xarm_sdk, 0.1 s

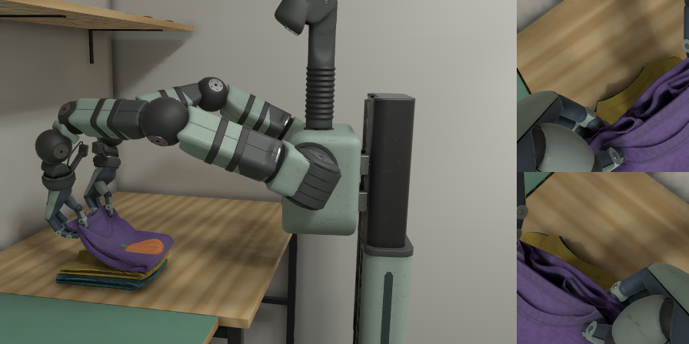R 551 36 124, -51 37 -77, 81 -9 -58, 4, tips 12 32 104, 16 48 105, 3 49 105, -11 48 101. L 565 150 127, -58 -25 -77, -81 8 58, 3, tips 13 -34 103, 18 -48 105, 3 -49 105, -10 -48 101. Base. Camera 81 1280 497, 9 -98 -20, -100 -9 2
right.set_servo_cartesian([550.5, 36.2, 123.7, -143.2, -14.7, 73.2])
right.set_gripper_position(37)
right.move_thumb(11.7, 32.3, 104.0)
right.move_index(16.1, 47.7, 105.3)
right.move_middle(3.2, 49.1, 104.9)
right.move_ring(-10.7, 48.2, 101.1)
left.set_servo_cartesian([564.6, 150.4, 126.5, 143.1, -14.6, -85.2])
left.set_gripper_position(27)
left.move_thumb(13.2, -33.7, 103.0)
left.move_index(18.0, -48.4, 105.0)
left.move_middle(3.2, -49.4, 104.6)
left.move_ring(-10.1, -47.8, 101.0)
base.move(0.0, 0.0, 0.0)

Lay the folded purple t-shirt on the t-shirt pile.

right.set_servo_cartesian([559.5, 35.8, 111.2, -141.3, -14.2, 72.7])
right.set_gripper_position(0)
right.move_thumb(14.8, 52.0, 95.6)
right.move_index(16.4, 34.3, 99.7)
right.move_middle(3.9, 44.2, 102.1)
right.move_ring(-10.6, 48.6, 101.3)
left.set_servo_cartesian([573.4, 149.3, 114.2, 141.2, -14.3, -84.8])
left.set_gripper_position(0)
left.move_thumb(14.8, -49.6, 96.2)
left.move_index(17.0, -36.7, 100.2)
left.move_middle(3.8, -44.3, 102.8)
left.move_ring(-9.9, -47.8, 101.3)
